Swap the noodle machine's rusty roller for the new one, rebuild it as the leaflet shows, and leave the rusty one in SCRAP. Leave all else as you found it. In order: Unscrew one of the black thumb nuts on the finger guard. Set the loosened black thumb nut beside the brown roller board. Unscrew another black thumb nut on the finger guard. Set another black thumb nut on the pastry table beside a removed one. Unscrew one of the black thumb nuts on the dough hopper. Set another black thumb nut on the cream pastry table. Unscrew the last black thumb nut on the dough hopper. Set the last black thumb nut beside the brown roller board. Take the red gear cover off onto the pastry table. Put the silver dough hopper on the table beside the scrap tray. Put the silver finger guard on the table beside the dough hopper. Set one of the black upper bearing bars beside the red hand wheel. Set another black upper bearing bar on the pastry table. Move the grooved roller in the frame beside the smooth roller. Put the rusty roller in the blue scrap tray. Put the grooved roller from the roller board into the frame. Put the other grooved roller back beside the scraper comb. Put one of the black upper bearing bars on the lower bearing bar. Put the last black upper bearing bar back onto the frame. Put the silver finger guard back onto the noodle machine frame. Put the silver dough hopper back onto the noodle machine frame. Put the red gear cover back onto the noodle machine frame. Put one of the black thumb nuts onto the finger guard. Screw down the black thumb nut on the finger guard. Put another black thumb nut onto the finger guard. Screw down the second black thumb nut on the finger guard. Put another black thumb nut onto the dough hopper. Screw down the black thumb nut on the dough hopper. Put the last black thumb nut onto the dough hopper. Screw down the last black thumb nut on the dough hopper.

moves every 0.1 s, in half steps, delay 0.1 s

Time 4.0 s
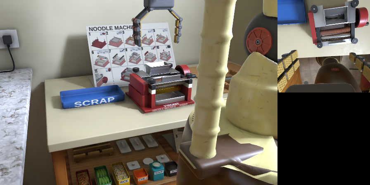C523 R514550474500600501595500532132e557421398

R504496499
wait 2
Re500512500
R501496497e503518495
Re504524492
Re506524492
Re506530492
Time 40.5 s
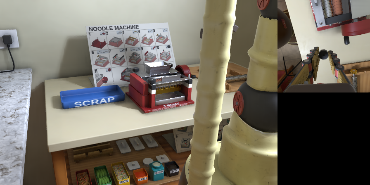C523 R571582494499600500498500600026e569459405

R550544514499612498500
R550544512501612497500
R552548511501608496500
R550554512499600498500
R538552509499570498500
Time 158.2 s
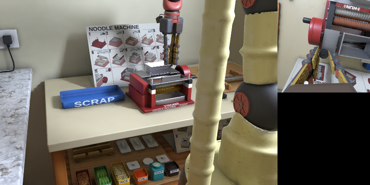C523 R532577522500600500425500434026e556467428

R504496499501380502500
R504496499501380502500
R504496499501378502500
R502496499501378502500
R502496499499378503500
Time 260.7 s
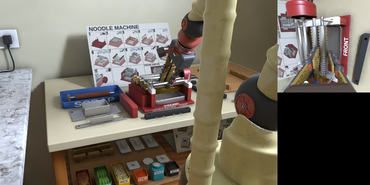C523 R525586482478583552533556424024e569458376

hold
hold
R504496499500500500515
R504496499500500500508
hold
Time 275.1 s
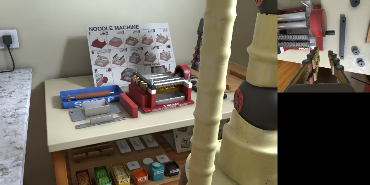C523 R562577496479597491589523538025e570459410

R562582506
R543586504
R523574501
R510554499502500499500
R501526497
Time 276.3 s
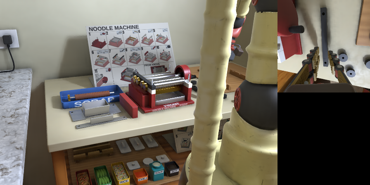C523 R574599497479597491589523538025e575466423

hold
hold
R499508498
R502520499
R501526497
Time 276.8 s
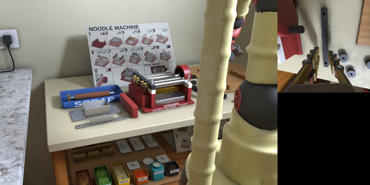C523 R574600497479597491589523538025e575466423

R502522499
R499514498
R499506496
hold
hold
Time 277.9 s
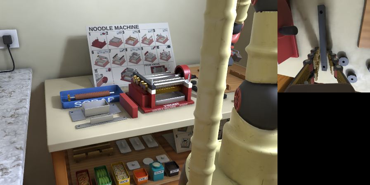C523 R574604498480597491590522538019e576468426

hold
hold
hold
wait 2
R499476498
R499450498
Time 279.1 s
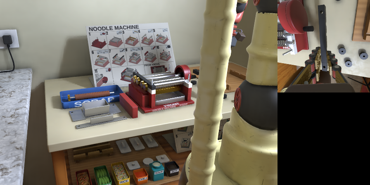C523 R574579497480598491590522538016e574460413

R468388497
R443400499
R422420497
R402454495
R394488495501500502500
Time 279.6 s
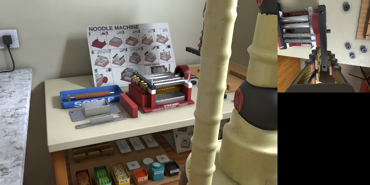C523 R559558497481598491590521538016e569456405

R406534495
R430564497
R461570497
R484554496
R499528496
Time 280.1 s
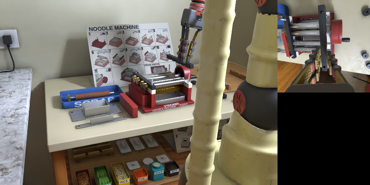C523 R544569497480598491590522538016e566458408

hold
hold
hold
hold
hold
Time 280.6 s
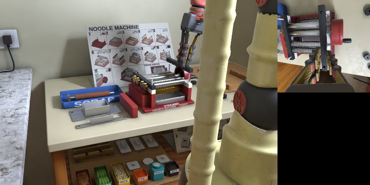C523 R544571497479597491590522538016e566458409

hold
R504498499
hold
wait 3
R501500497
R502504499
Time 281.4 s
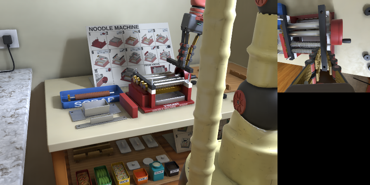C523 R544572497479597491590522538016e566458409

R502506499
R500506500
R499506498
R501508497
R501508497
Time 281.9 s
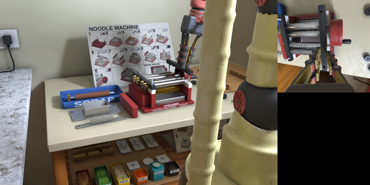C523 R544574497479597491590522538016e566459410

R501508497
R501508497
R502508499
R502508499
R501508497
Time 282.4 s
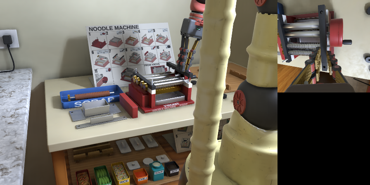C523 R544577497479597491590522538016e566459412

R501508497
R501508497
R501508497
R501508497
R499508498
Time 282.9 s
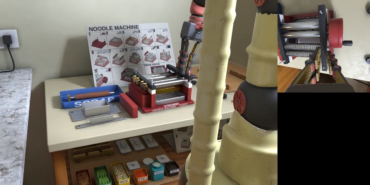C523 R544579497479597491590522538016e565460413

R499508498
R501508497
R501508497
R502508499
R500506500
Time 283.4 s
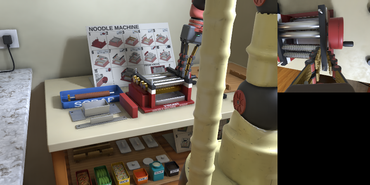C523 R544582497479597491590522538016e565461414

R502504499
hold
R502498499
hold
hold
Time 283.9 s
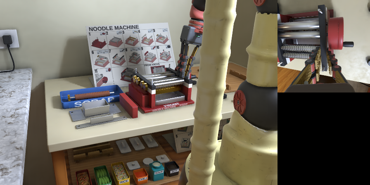C523 R544583497479597491590523538016e565461415

hold
hold
hold
R499498498500500500514
R499498498500500500509
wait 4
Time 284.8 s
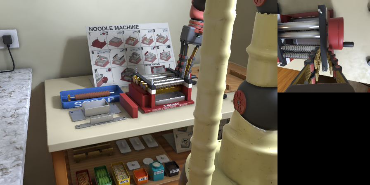C523 R544583497479597491590522538022e565461414

hold
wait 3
R502478499500500500497
R499460496
R481448485502504499500
R458452467501510497500
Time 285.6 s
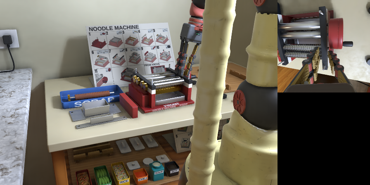C523 R544579497479597491590522538025e565460413

R432460450501522496500
R415470440501534496500
R407482435500548494500
R406488433500558492500
R406494433500562492500
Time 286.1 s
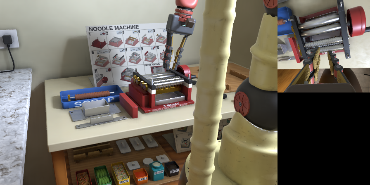C523 R527571486482598497597518517022e563456398

R407500435500562492500
R407506435500562492500
R406510433498564492500
R407514435496562495500
R409518434494562495500
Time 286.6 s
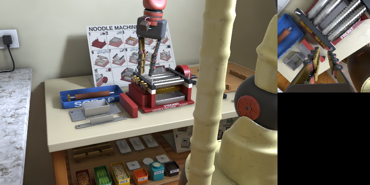C523 R502572470491599505593510464022e561455390

R409526436494562495500
R411532435494562494500
R414542437492560496500
R419552439492558496500
R430566448493548498500
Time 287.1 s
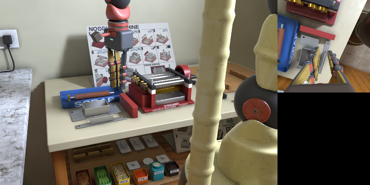C523 R479580454499600503562503422022e549457394

R445576458496534499500
R467570475496518501500
R486552488499508503500
R499528496
R504510499
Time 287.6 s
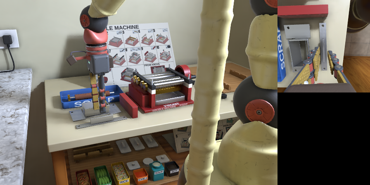C523 R466596446501600500540499408022e535463400

hold
hold
hold
R500506500
R500516500
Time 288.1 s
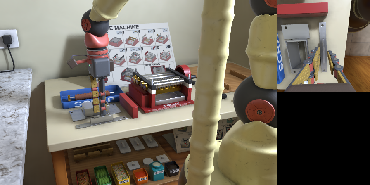C523 R466598446500600500540500408022e535463401

R502524499
R502524499
R504524499
R504520499
R504510499
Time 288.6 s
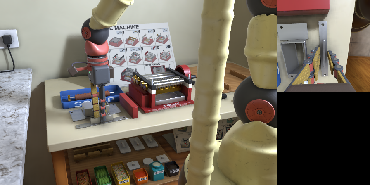C523 R466604446500600500540500408022e532465403

hold
R502496499
R502496499501502502478
hold
R502496499500500500500
hold
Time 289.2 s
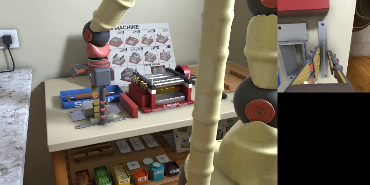C523 R466605446500600500539500408022e531466403

hold
hold
hold
hold
hold
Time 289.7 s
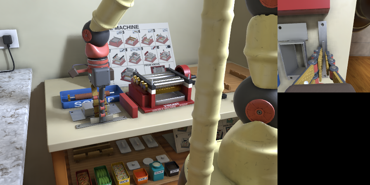C523 R466605446500600500539500408005e531466403

hold
hold
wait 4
R504496499
hold
hold
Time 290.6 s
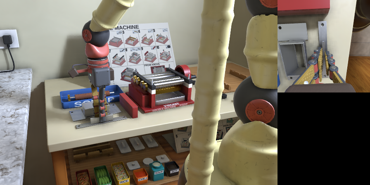C523 R466605446500600500539500408005e531466403

hold
R502476499
R502452499
R502420499
R501402497
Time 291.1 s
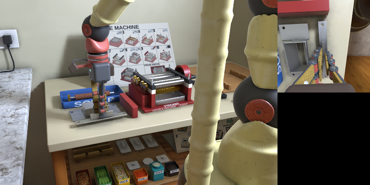C523 R466600446500600500539500408005e533464402

R501394497
R502400499
R512422505
R525444513
R551460528
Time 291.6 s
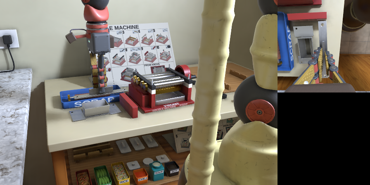C523 R468577447500600500539500408005e545458395

R575466540
R594472546
R599476551
R600480553
R598484553
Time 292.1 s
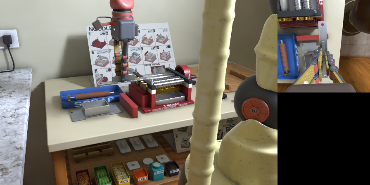C523 R490571458499600500539500408005e556455392

R598488553
R600492553
R600492553
R600496553
R598502552
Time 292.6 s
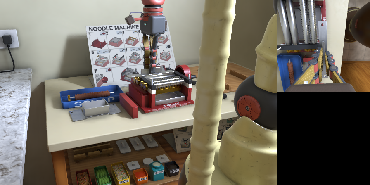C523 R512569470499600500539500408005e561455390

R590508548500500500500
R569514535
R547516523
R524512509
hold
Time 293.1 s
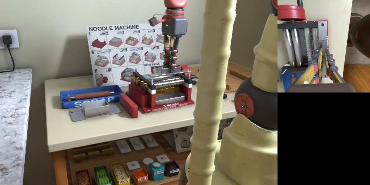C523 R529572480499600499539500408005e563455393

hold
R502496499
hold
hold
R502498499
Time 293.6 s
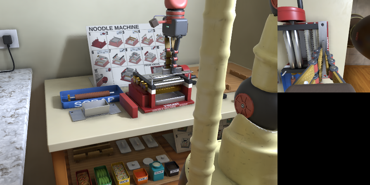C523 R529573480500600500539500408005e563455393

R499500498
R497504499
R499508498502500499500
R502508499
R501506497
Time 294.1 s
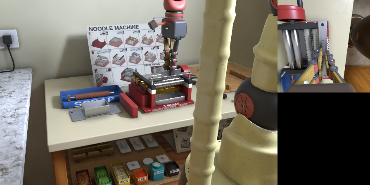C523 R529575480500600500539500408005e562455394

R502504499500500500500
R502508499
R502508499
R502508499
R502506499
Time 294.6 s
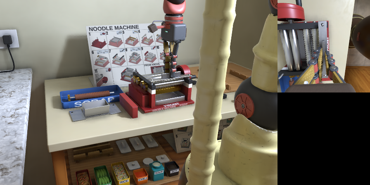C523 R528577480500600500539500408005e562456395

R502506499
R502506499
R504508499
R504508499
hold
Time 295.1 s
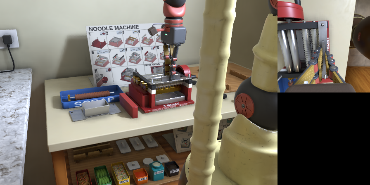C523 R528580480500600500539500408005e561456396

hold
hold
R502500499498500501516
hold
hold
R501500497501500502500
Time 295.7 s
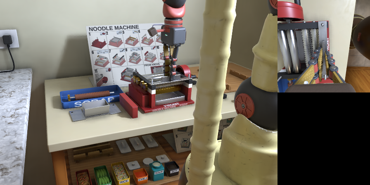C523 R529580480501600500539500408006e561456397

hold
hold
hold
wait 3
R502478499
R502460499500500500540
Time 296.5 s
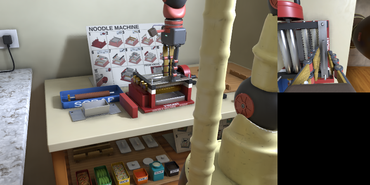C523 R528580480500600500539500408022e561456397

R491444497500498500540
R476446491500492500540
R443460484500472500540
R413482475500452500540
R391504471498434501540
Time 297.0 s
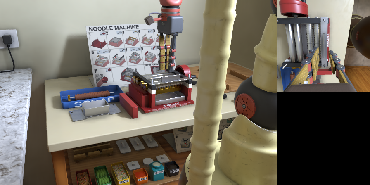C523 R523570478500600500546500411031e562455392

R388516470498424501540
R390528469499418503540
R392532470499416503540
R394536470499416503540
R395540472499416503500
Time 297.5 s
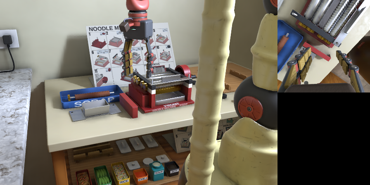C523 R495574472501600500590499457075e552457399

R397546471499416504500
R399550470499418504500
R404554473499430504500
R411556475499444503500
R436552482499466503500
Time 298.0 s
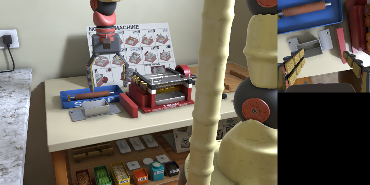C523 R469586465501600500597499524106e536463406

R460542487501484502500
R486522494501496504500
hold
hold
hold
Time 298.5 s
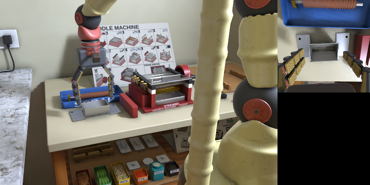C523 R459595462500600500592499540106e528467409

hold
R500498500
hold
R502498499
hold
